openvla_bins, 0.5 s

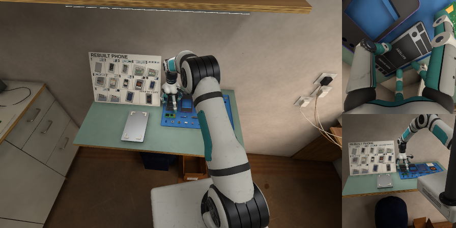R 2 -94 1062, 0 61 79, -100 -7 6, 66, tips 0 -41 146, 100 -32 139, 23 34 146, -23 34 146, -100 -32 139. Base. Camera 817, 0 -61 -80

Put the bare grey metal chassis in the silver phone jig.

128 124 122 128 128 128 84 128 128 128 122 130 131 128 128 128 128 128 128 134 130 131 128 128 128
